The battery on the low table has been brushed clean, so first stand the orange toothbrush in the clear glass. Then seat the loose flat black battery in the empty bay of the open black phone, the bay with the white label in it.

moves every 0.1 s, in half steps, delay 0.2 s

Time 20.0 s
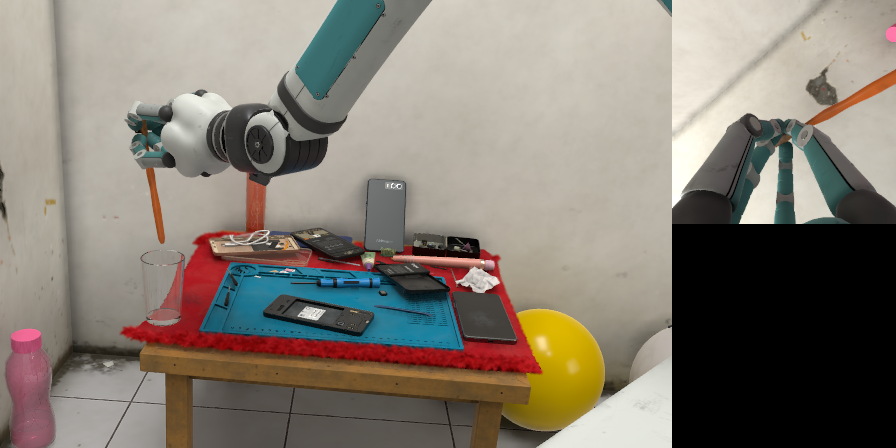C518 R444549487428515568431498428019t500489646i508499649m510516647r489520647l491497651e540466395

R498546501496500495500
R498552504495500494500
R498556504492500491500
R498554504492500491500
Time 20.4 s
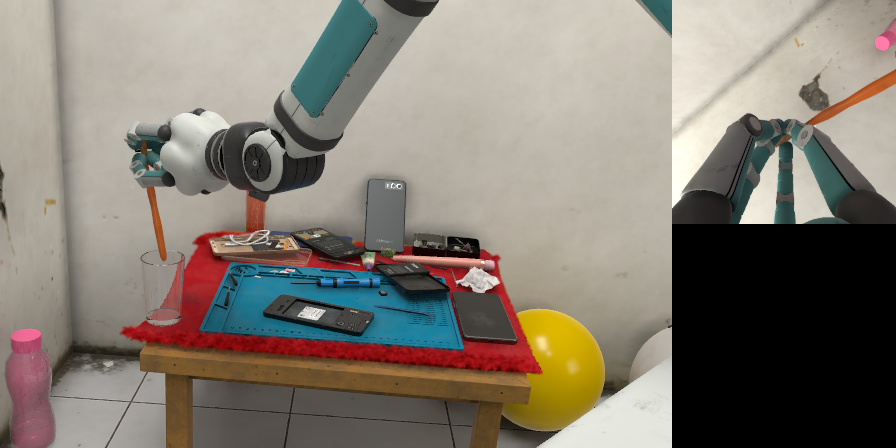C518 R444556487429517568431498428019t500489646i508499649m510516647r489520647l491497651e537469397

R498550501492500493500
R498546501493500495500
R498532501
R503524500499500498500
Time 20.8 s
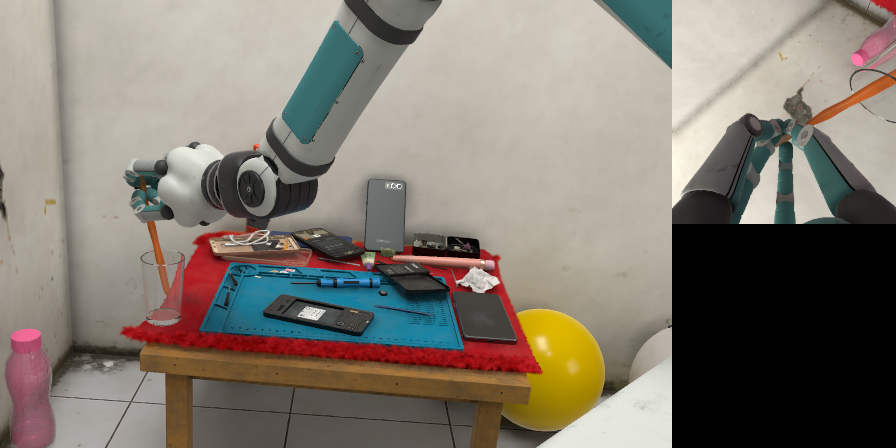C518 R443569488430525567431499428019t500489646i508499649m510516647r489520647l491497651e534475400

R503512500
R500506500
R500502500r501494497
hold
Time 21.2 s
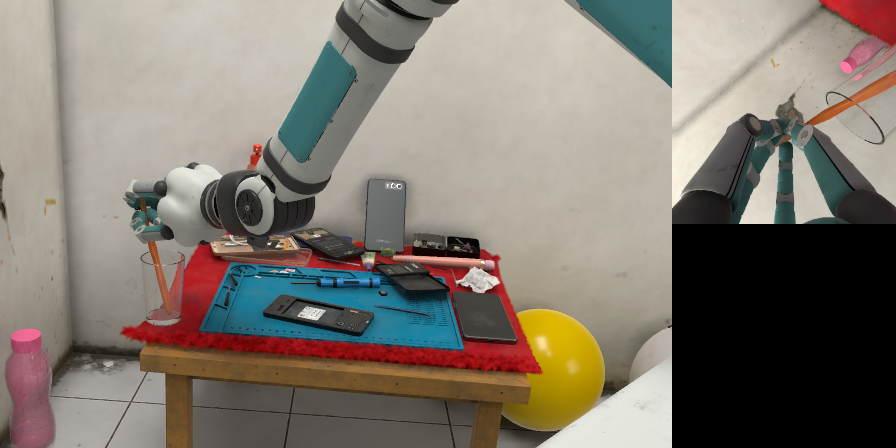C518 R443575488430527566431498428019t500489646i508499649m510516647r489520647l491497651e532478402

hold
hold
hold
hold
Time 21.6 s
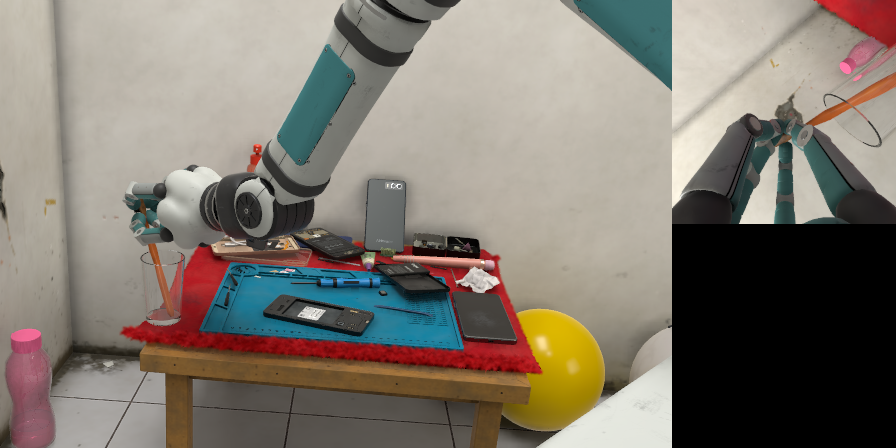C518 R443575488430527566431498428019t500489646i508499649m509516647r488520647l491497651e532478402

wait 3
Rt500502499i495504497l507505496
Rt500496500i502501499m501498499r500497499l500503498
Rt500487500i516497501m504503500r497500500l486498500
Rt500485500i514497497m506505500r496502500l483497497
Rt500486500i519495498m506505500l483497496
Rt500493501r497501500l485496496
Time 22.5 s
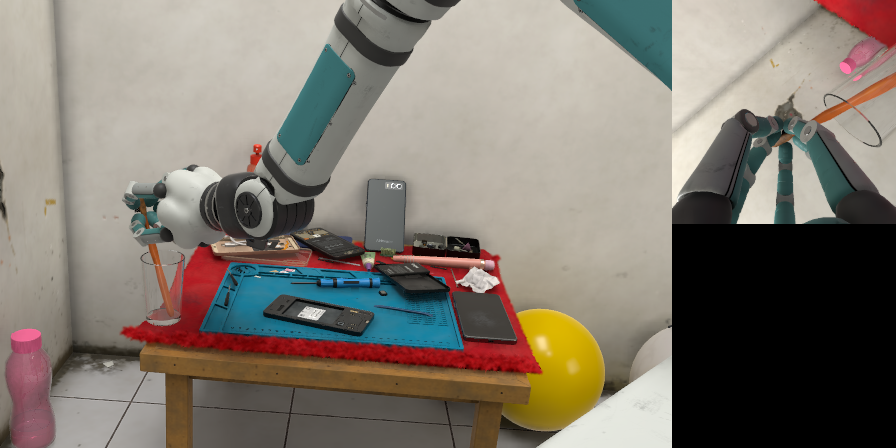C518 R443575488430527566431498428026t500482646i513497649m511517646r487520647l487496650e532478402

Ri507497500m502502500r499500500l493498498
Ri501498500l499499500
Rt500501500i499499500
Rl503500501
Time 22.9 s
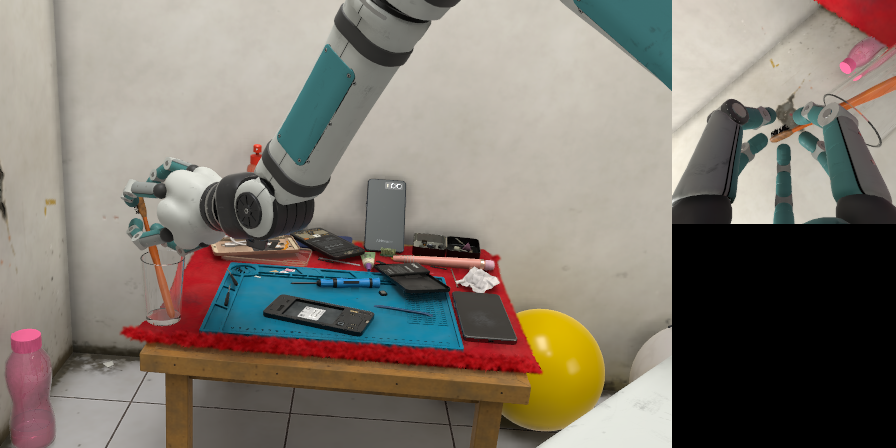C518 R443575488430527566431498428039t500472646i527493647m516521646r484521647l471492646e532478402

Ri499500500
Rt500501500i499499500m499500500l502499500
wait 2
R502496499
R505494496499500498500
R509492492497500497500
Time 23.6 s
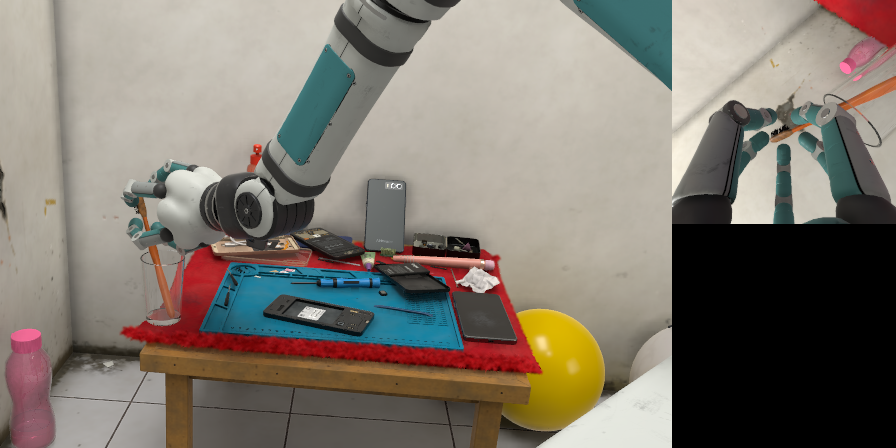C518 R443575488430527566431498428037t500473646i526492647m515522646r484521647l475492647e532478402

R517486489496500495500
R524478486491500492500t500497500i502499500m502502500r499502500l497499500
R534466488487500487500t500494500i506498500m504505500r497505500l494498500
R538462493483500483500t500491500i509497500m506507500r495508500l491497500
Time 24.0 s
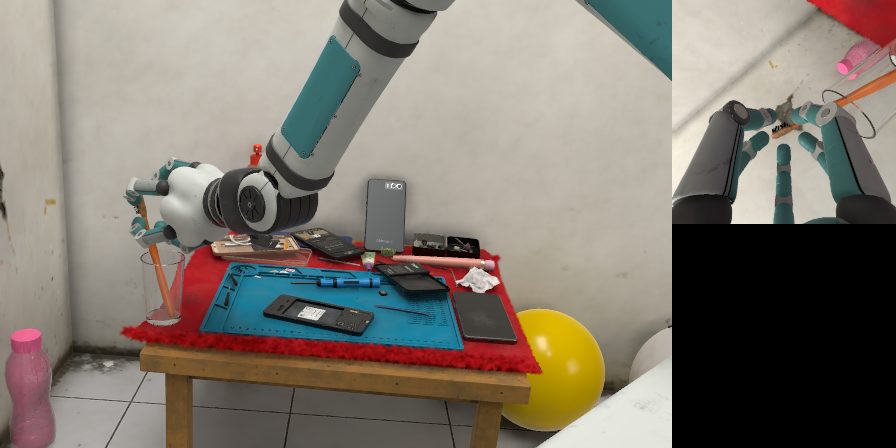C518 R445574486431530566431499428037t500473646i526492647m515522646r484521647l475491647e534476401

R535462502482498481500t500492500m505507500r495507500l492498500
R530466509483498483500
R520474509487500487500
R513484507492500493500i501500500
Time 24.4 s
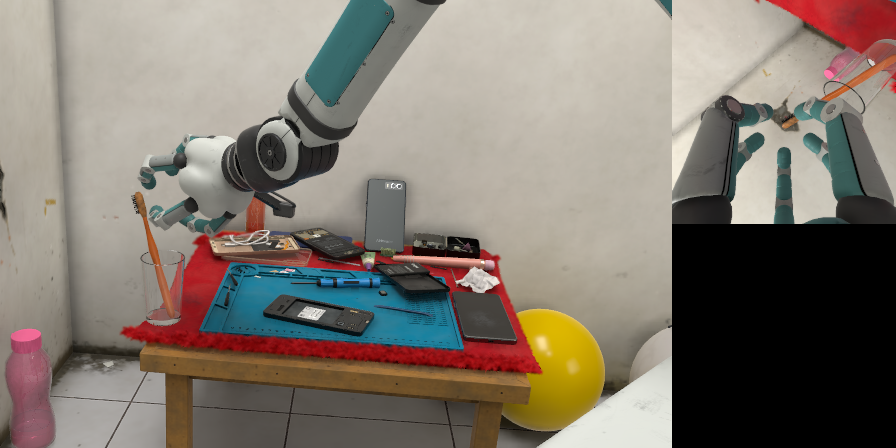C518 R452567485435545561431499427053t500465646i533489647m520528646r480528647l467489647e542465396

R505492503497500497500
hold
hold
hold
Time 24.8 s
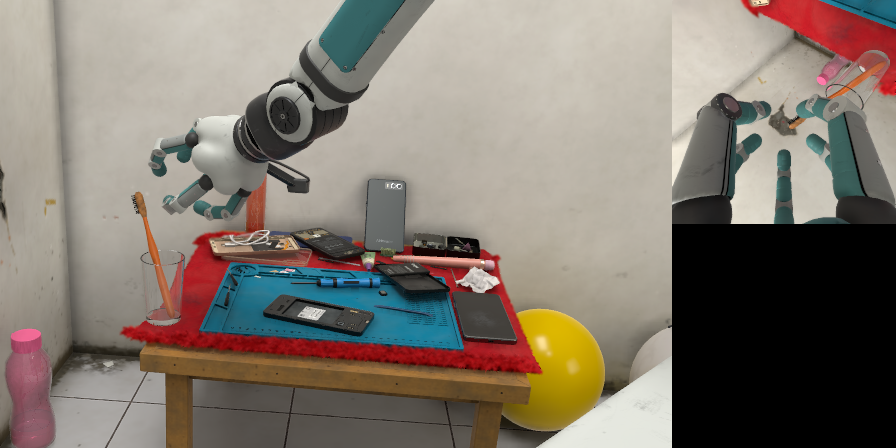C518 R455564486438553558431498428058t500463646i535489647m521530646r478530647l465489647e545462395

Rt500499500i502499500m501501500r499501500l498499500
Rt500490503i514496503m506508503r494508503l487495503
R503498500t500471505i542487502m515520504r483523504l458486502
Rt500459503i565479490m525534502r477532502l435479490
Rt500461498i558481484m525534498r477532498l442481484
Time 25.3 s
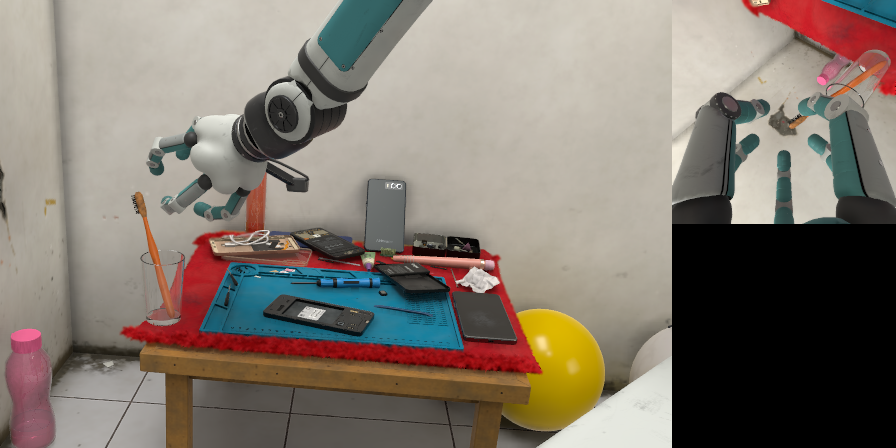C518 R455564486438553558431499428068t500458648i542486649m524534648r476534648l458486649e545462394

Rt500475496i535488485m516523497r483523496l466489485
Rt500486496m509513496r490514496l487496492
Rt500492498i511496491l489497491
hold
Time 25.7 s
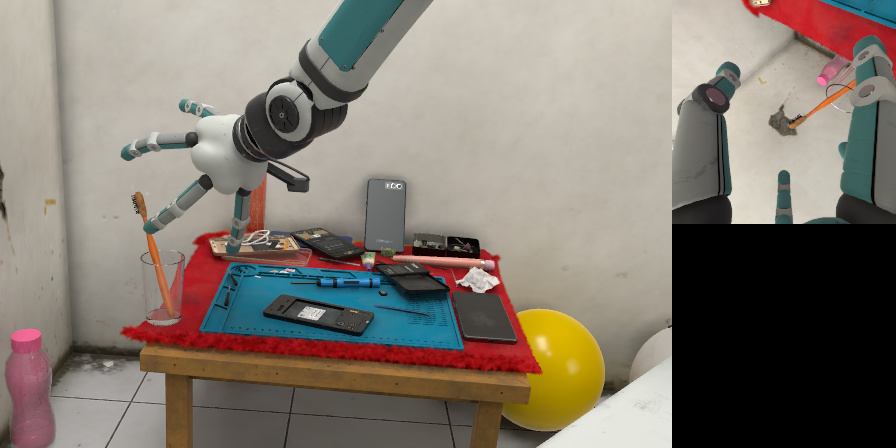C518 R455564486438553558431499428154t500414648i604466637m550569648r450568648l397466637e545462394

Rt500499499l493498494
R503498500497502500500t500505500m499498500r501498500
R505498503496504501500t500508500i501500499m497495500r503495500
R511500507493506501500t500510500m495493500r505493500
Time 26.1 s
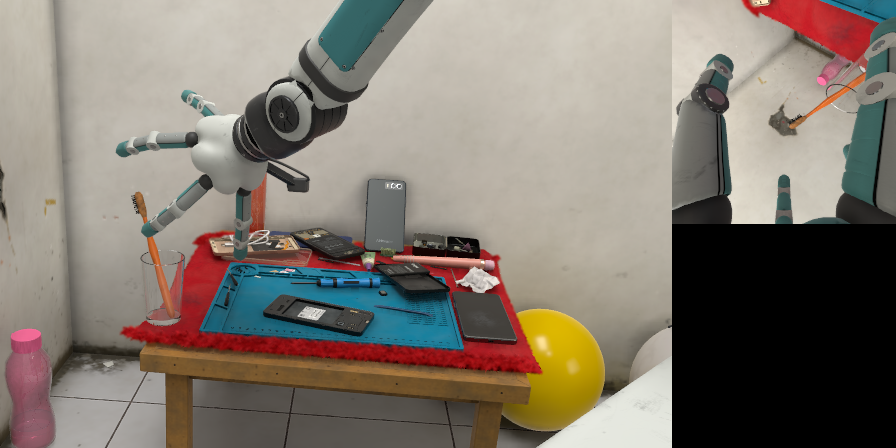C518 R455564486438553558431499428158t500409647i612463630m552573647r447573647l388464629e545462394

R517502512488512502500t500510500m494492500r506492500
R521502517481518502500t500509500m494492500r506492500
R526504523477522503500t500507500m494491500r506491500
R530504525474526503500t500505500m494491500r506492500
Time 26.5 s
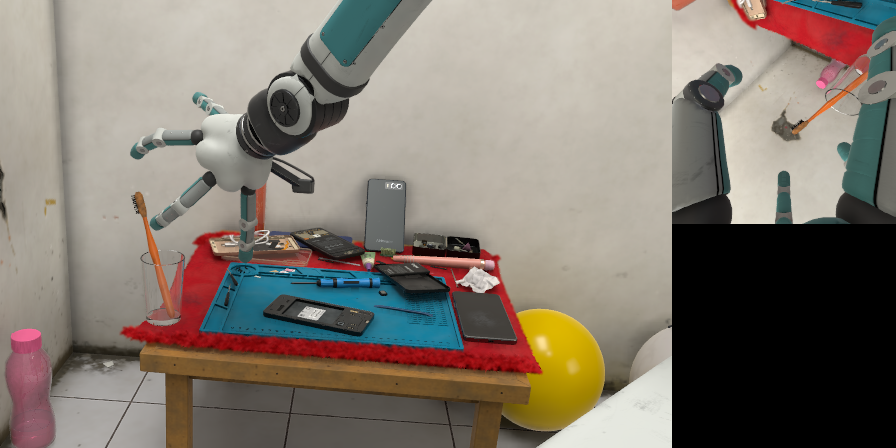C518 R458565488442557558426493433142t500421647i613463629m546564647r453564647l387463629e546462395

R530506525474528503500t500505500m494491500r506491500
R530504525475526504500t500506500m494491500r506491500
R530506525475526504500t500507500m493491500r506491500
R531504526475526504500t500508500m493491500r507491500
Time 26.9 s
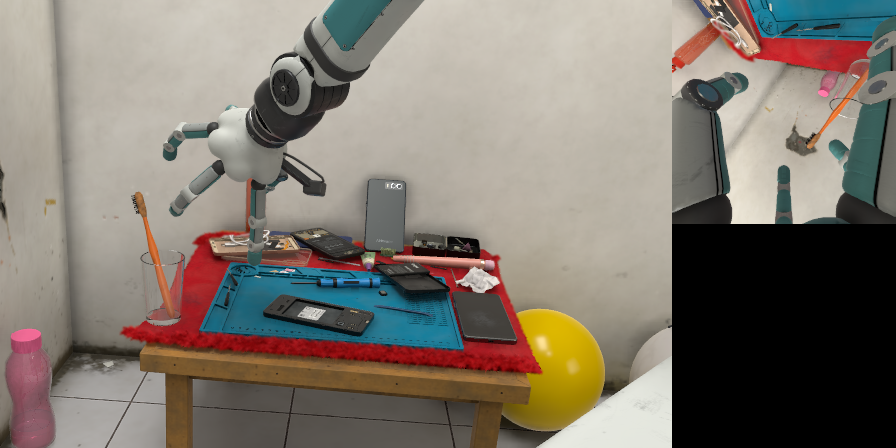C518 R464567493451566557415480451121t500429647i613463629m539554647r460554647l387463629e547462396

R531506526475526504500t500508500m493491500r507491500
R530506525475528504500t500508500m493491500r507491500
R530504525475528504500t500508500m493491500r507491500
R528504526478528505500t500508500m493490500r507491500
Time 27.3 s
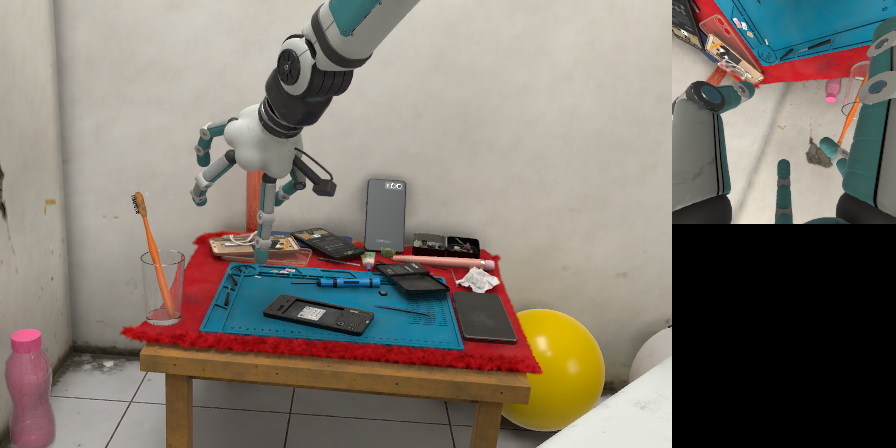C518 R470569498460575553409469474097t500438647i613463629m531543647r468543647l387463629e547464399

R527506524478528505500t500509500m493490500r507490500
R529506523477528506500t500510500m497495500r504495500
R530504525477528506500t500511500m497496500r504495500
R530506525477528506500t500511500
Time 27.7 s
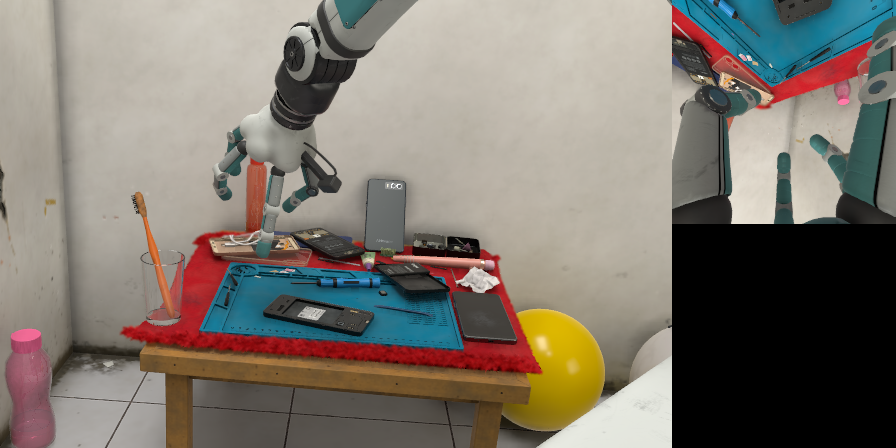C518 R477570504467582547407463499072t500448647i613463629m523532647r476533647l387463629e548466402

R530506525478528505500t500505499m499498499r501498499
R529504523478528505500t500504498i499500501m497496498r503496498l502500502
R528504526477528506500t500502500i501500500m499499500r500500499l501500500
R528506526477530506500t500501500r500499500
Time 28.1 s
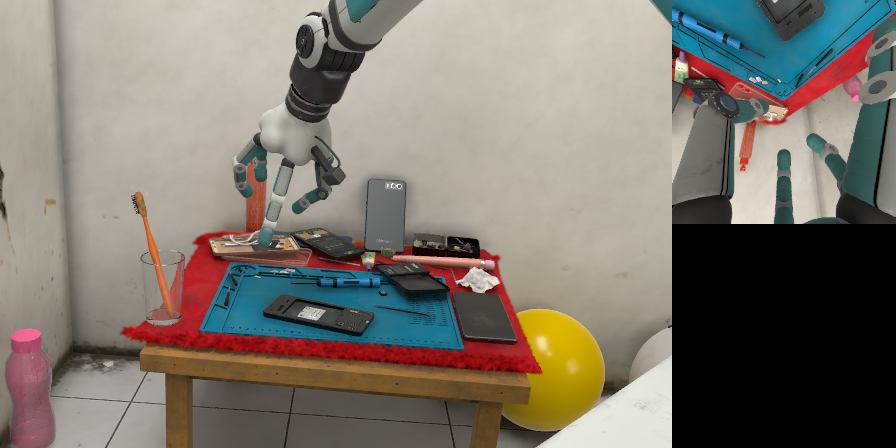C518 R483572508473588538411462525060t500459647i613463629m522530647r479529647l387463629e549470407

R530506525479530506500t500504499i498501502m498498499r502498499l501500501
R530506525479528506500t500509497i495501504m495494497r505494498l502501502
R530506525478528508500t500510497i493502506m494492497r506493498l504502504
R530506525478528508500t500497501i497501503m502503501r498503501l503501503
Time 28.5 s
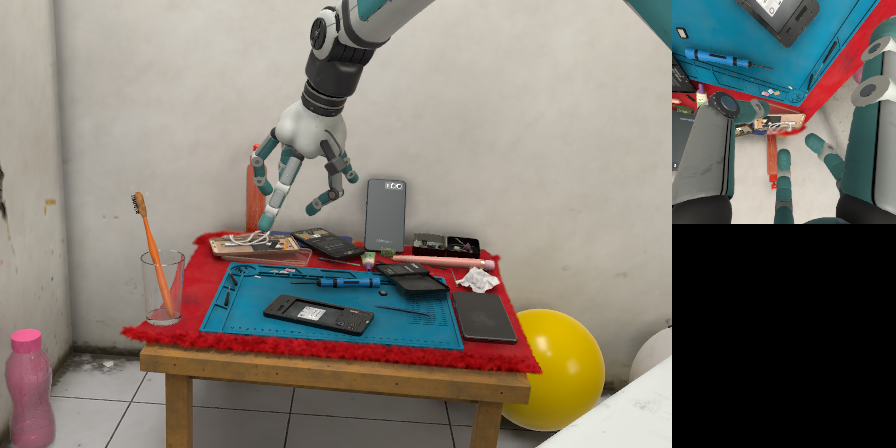C518 R489574514476593528422464550055t500462646i611464631m520528646r480527646l390464632e550475413

R531506526478528508500t500496503i504499496l496499496
R531506526477528506500i506498495r495506502l496499496
R531508526477528506500t500499501i506498495l494498495
R533506528479528506500i505498496
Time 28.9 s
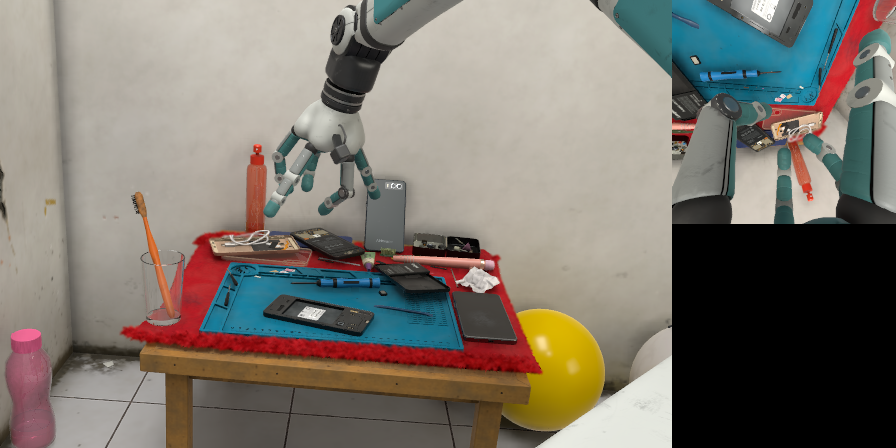C518 R496576519475595517436471571053t500464646i607465635m520528646r480528646l391465633e552482420

R535508528478528508500
R534508526478528508500
R534512526481528508500i501500499
R530516525482524507500
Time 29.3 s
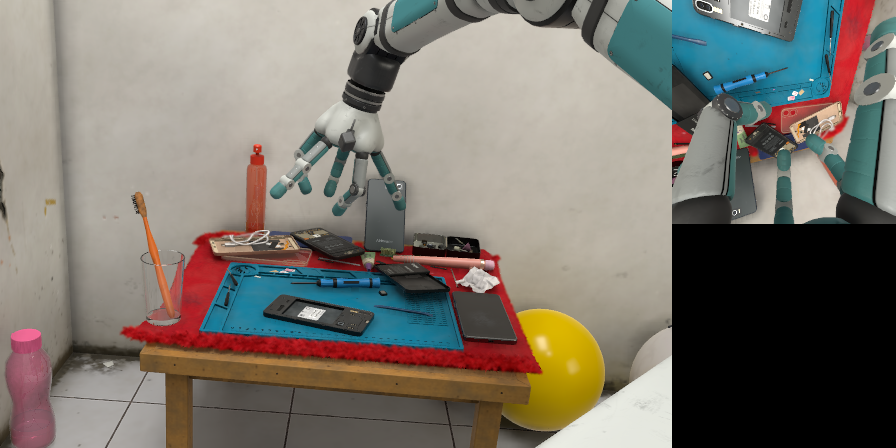C518 R503578525473596506455482587056t500464647i612463630m521529646r479529646l387464629e555493427

R525526518485518507500
R517538512491512505500
R508544507497508503500
R503546503
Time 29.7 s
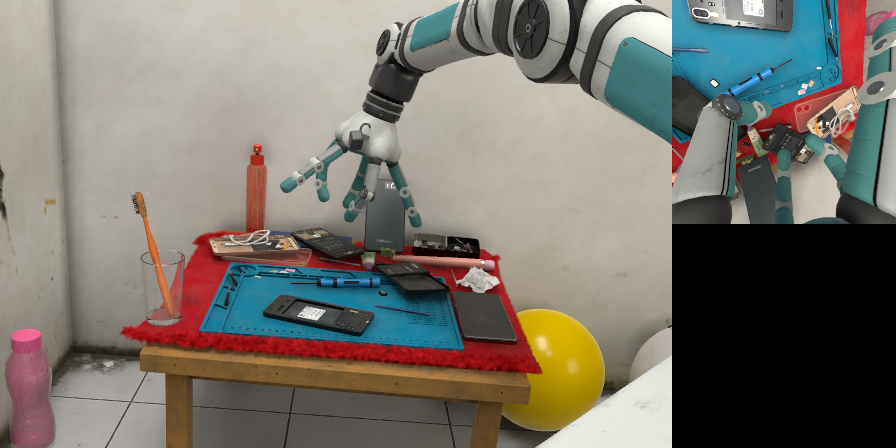C518 R509583529469595499470491595056t500464646i613463629m521529646r479529646l387463629e558506433

R503538500500500500500
R502528499
R499512498
R499504498
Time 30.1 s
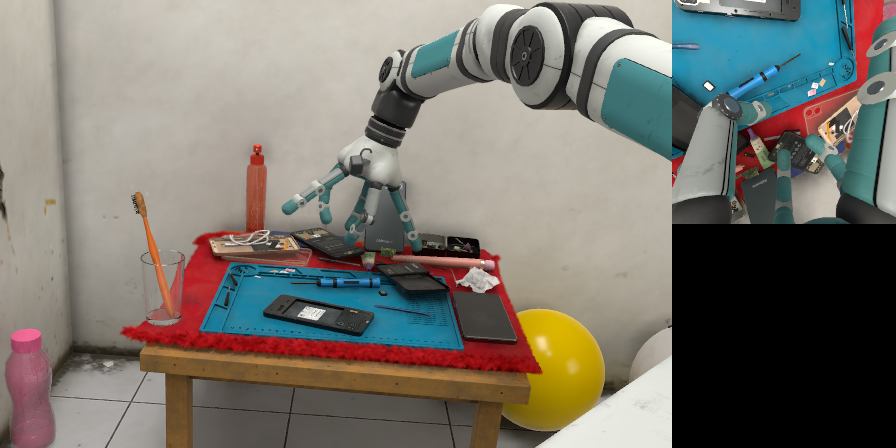C518 R510592530468595498473493596056t500464646i613463629m521529646r479529646l387463629e559513435

hold
hold
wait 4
R500496497
hold
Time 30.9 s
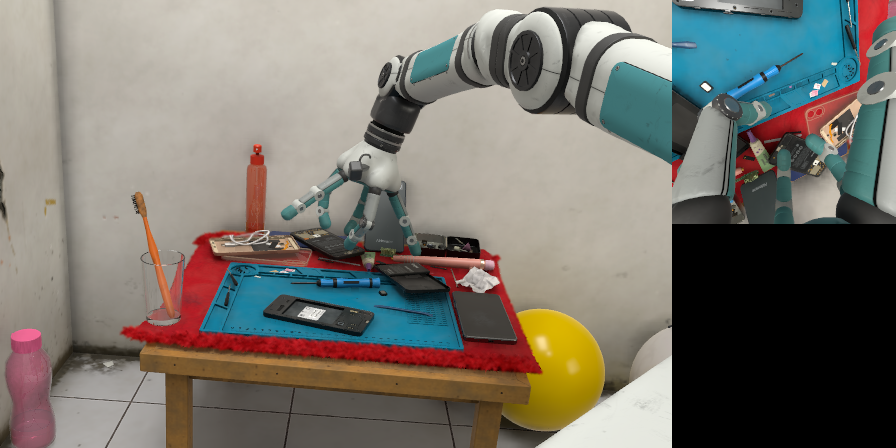C518 R509593530468595498472492596056t500464646i613463629m521529646r479529646l387463629e559514435

hold
hold
R497504500
R494510499
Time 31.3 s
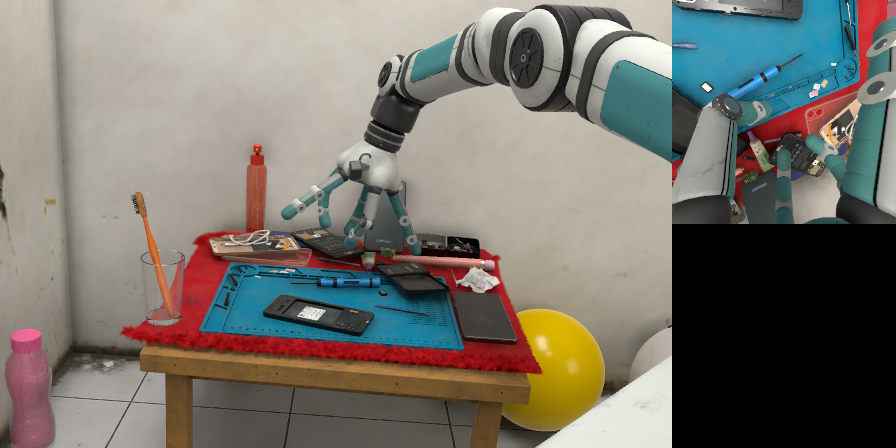C518 R509593530468595498472492596056t500464646i613463629m521529646r479529646l387463629e559513435

R492518496
R490522498
R492524499
R494520499
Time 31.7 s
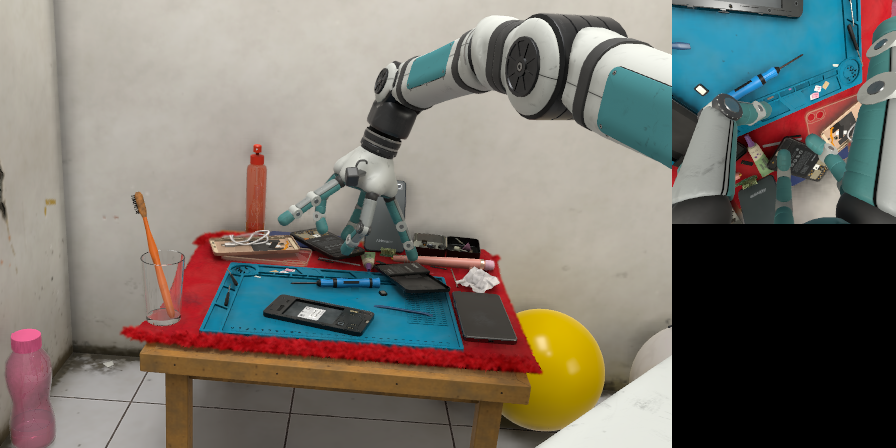C518 R508596530468595498472492596056t500464646i613463629m521529646r479529646l387463629e558515435

R497510497
R502506493
R504502486
R505500481
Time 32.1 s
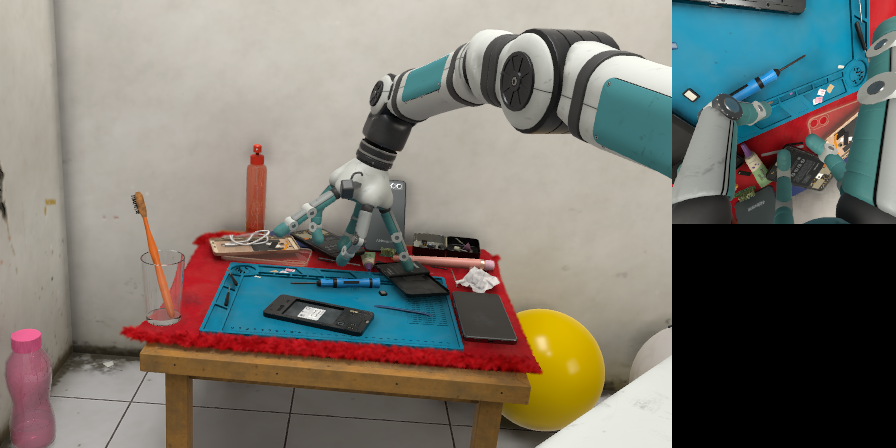C518 R507600529468595498472492596056t500464646i613463629m521529646r479529646l387463629e557519436

R507498477
R508498475
R509498472
R507496474
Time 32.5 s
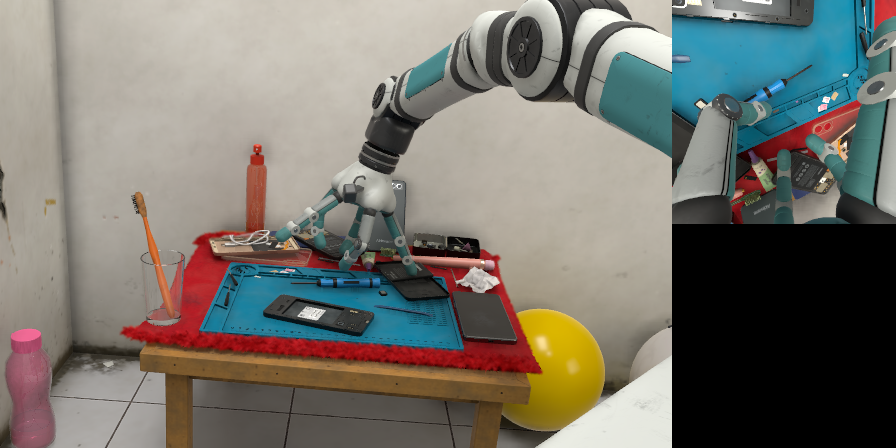C518 R508601525469595499472492596056t500464646i613463629m521529646r479529646l387464629e558511434

R507490477
R507484484l501499501
R508476491
R513472500500500497500
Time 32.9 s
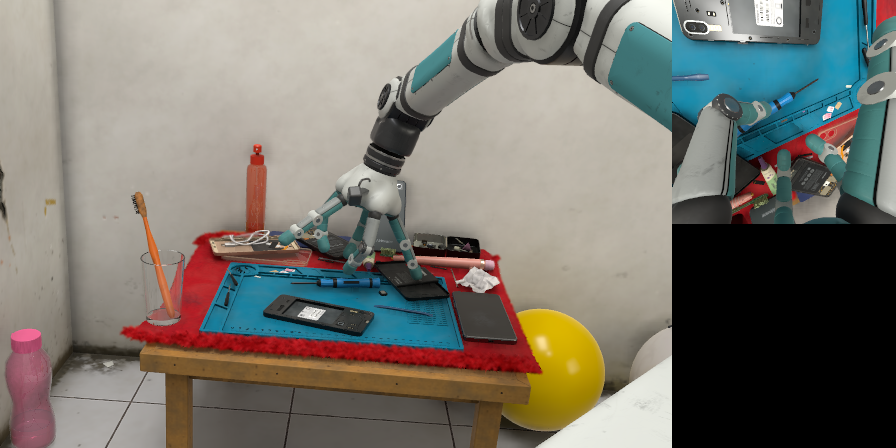C518 R509600520469595499472492596056t500464646i613463629m521529646r479529646l387463629e558501432

R529480507500500487500l500501500
R548488512501502479500
R567500516503502472500
R577504520503502469500l497499497
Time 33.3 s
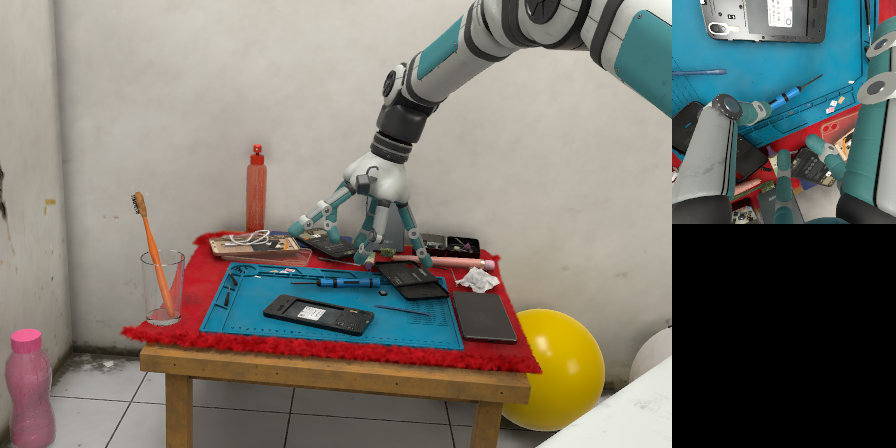C518 R514596521474597499472494596057t500464646i613463629m521529646r479529646l389464631e559498431

R580508520502500468500
R573506518503500469500
R554504513504502476500
R535502508502502483500
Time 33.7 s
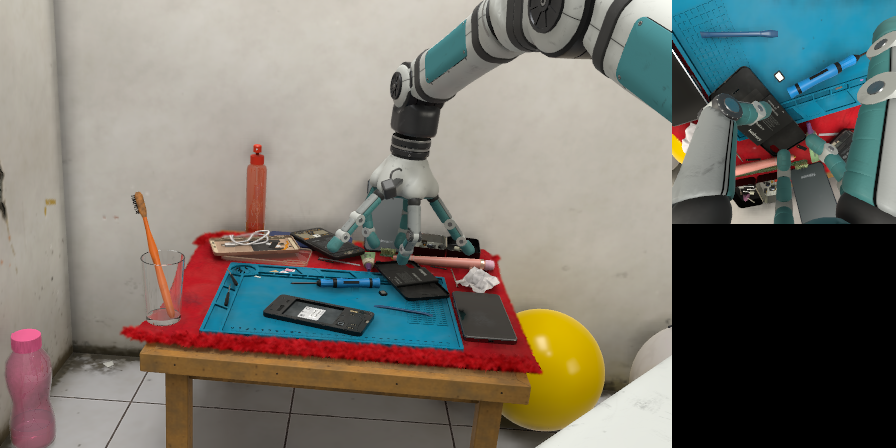C518 R531597525496600501472498596057t500464646i613463629m521529646r479529646l389464631e561500432

R518500503
hold
hold
hold
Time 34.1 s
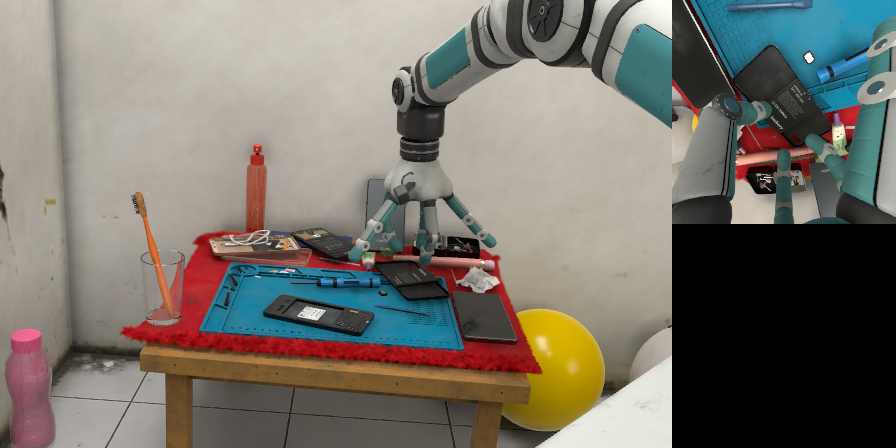C518 R538598527506600502473500596057t500464646i613463629m521529646r479529646l388464630e561502433

hold
R500502500
R502506499500498500500
R500512497
R500516497500496500500
R500520497
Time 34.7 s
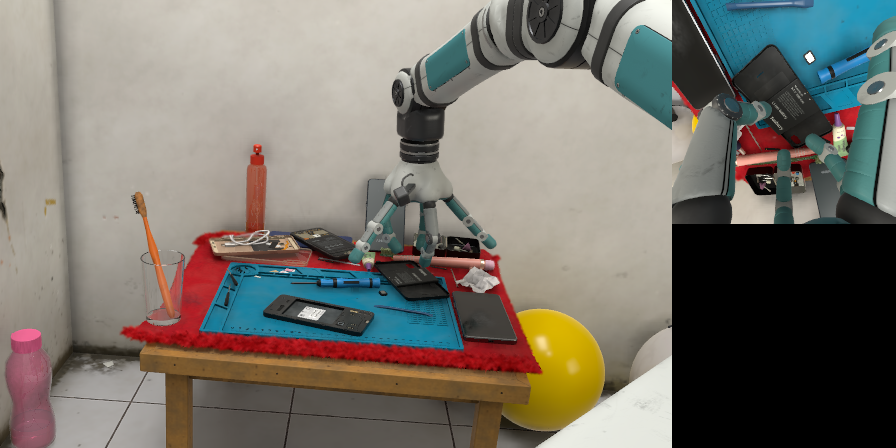C518 R538599527506600502472500596057t500464646i613463629m521529646r479529646l388464630e561502433

R502520499
R502516499
R502512499
R502506499501498502500
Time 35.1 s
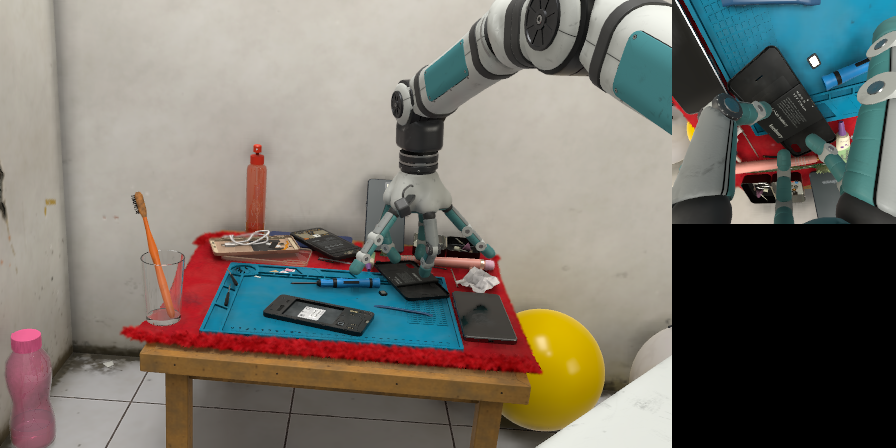C518 R538603526507600502471500596057t500464646i613463629m521529646r479529646l388464630e561504434

R502502499
hold
hold
R499498498t500501500m500499500r501499500l499500499
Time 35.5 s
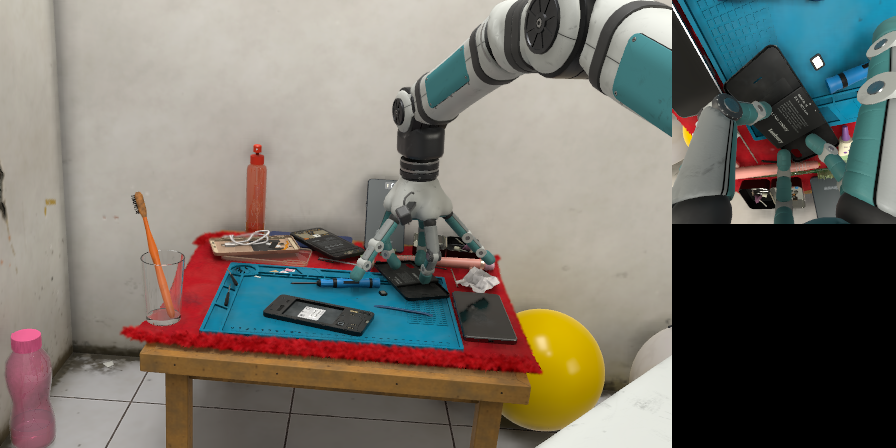C518 R539605526506600502470500595057t500464646i613463629m521529646r479529646l388464630e561505434

Rt500505500m498496500r503496500
Rt500508500m496493500r505493500
Rt500511500m494491500r506491500l498499498
Rt500501499i499500501m499499499r501499499l498499498
Rt500504497i496501503m498498497r502497497l500499500
Rt500507495i494502505m497495496r503495496l504501504
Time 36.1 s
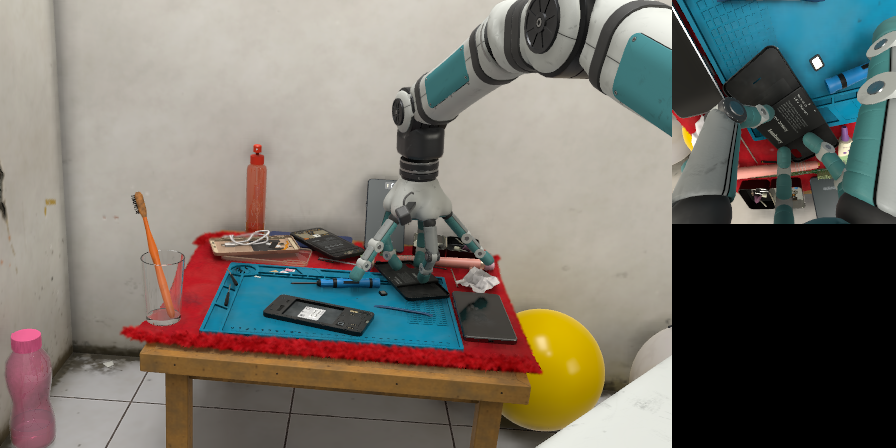C518 R538605526506600502470500595048t500468647i613463629m519526647r481526647l389464631e561505434

Ri494502505l507502506
Ri494502505m497495498l508503506
Ri494502505l506502505
Ri494502504l504502503
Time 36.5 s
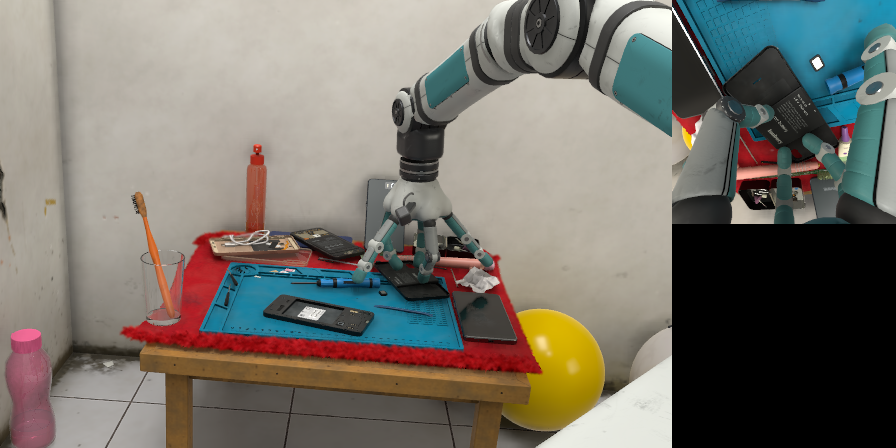C518 R539605526506600502470500595048t500468646i608465633m518526646r482526646l393465634e561505434

Ri494502504
Ri494502504l501500500
Ri493502504
Ri493502504
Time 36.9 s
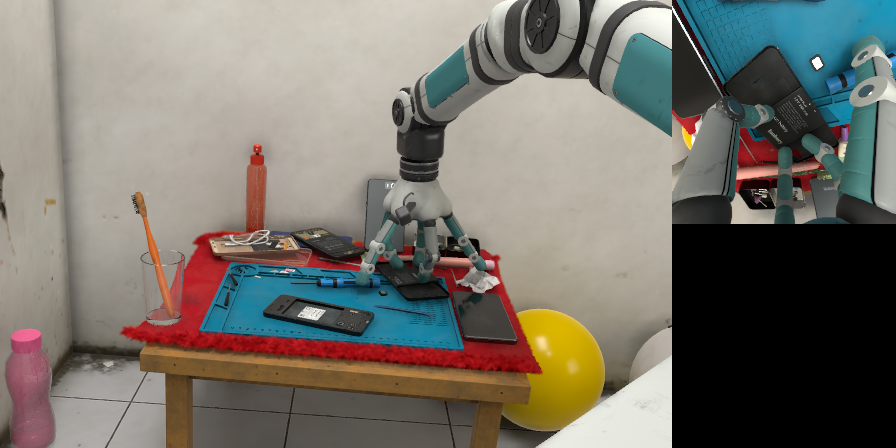C518 R539605526506600502470500595047t500468646i601467639m517526646r483526646l401468641e561505434

R500494500i493502504
R502488499i494502503
R502480499
R497470497
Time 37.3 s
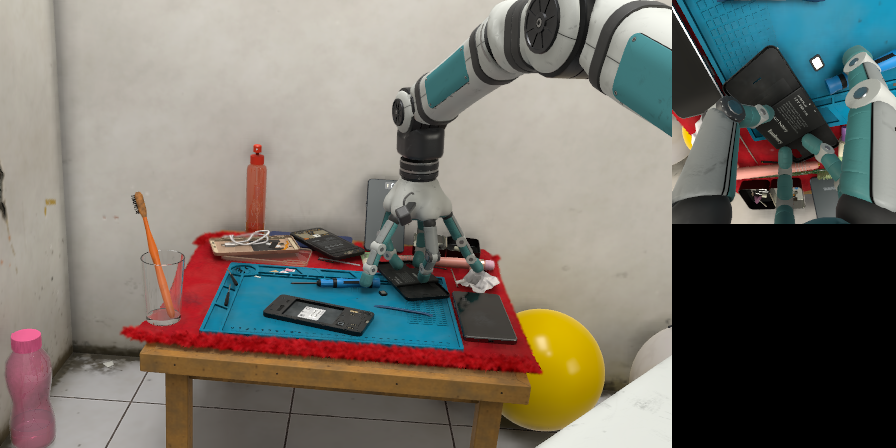C518 R539605526506600502470500595047t500468646i593469643m517526646r483526646l405469643e561505434

R492458493498500504500
R486452486498496507500
R482454481498488510500
R477462478497478512500
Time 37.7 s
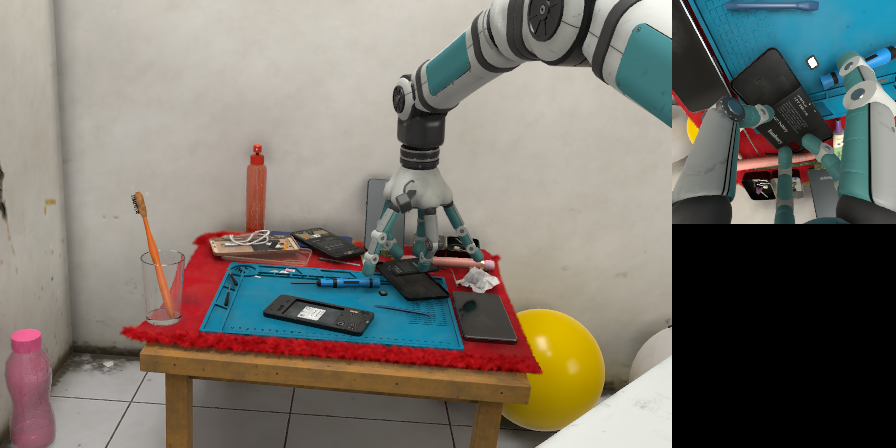C518 R538599526505600502470500595047t500468646i589471645m517526646r483526646l405469643e561501433

R473474476497468512500
R469488471499456508500
R467498468501446507500
R467502468501436504500
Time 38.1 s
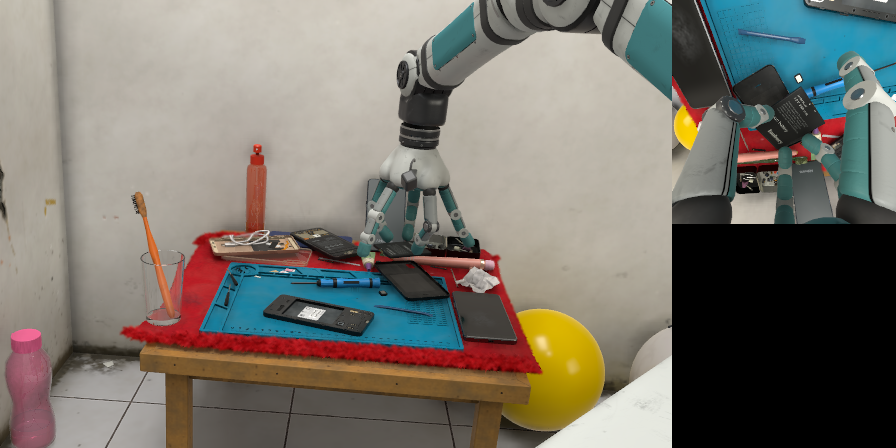C518 R533592521497600500455499589047t500468646i589471645m517526646r483526646l405469643e562493430

R465502469504428502500
R464502468506424501500
R467502468504424502500
R467502468504426502500
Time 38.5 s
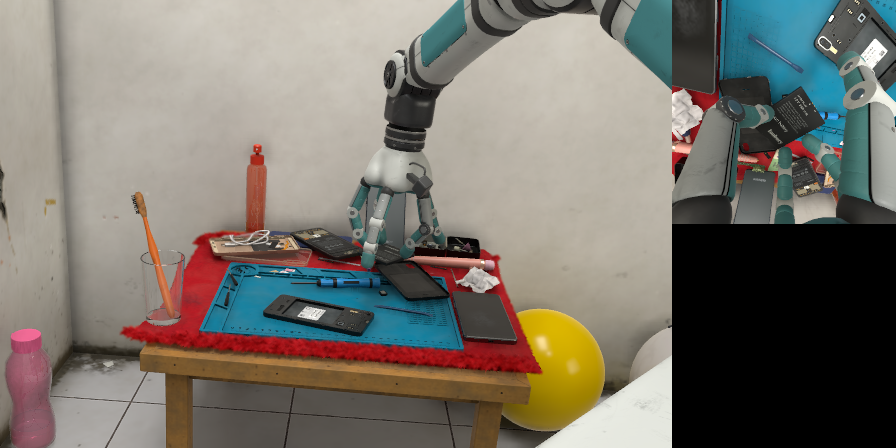C518 R525592514494600499420496560047t500468646i589471645m517526646r483526646l405469643e559489427

R467504468504426499500
R464502468506424501500
R465502469504424502500
R467502468504426502500
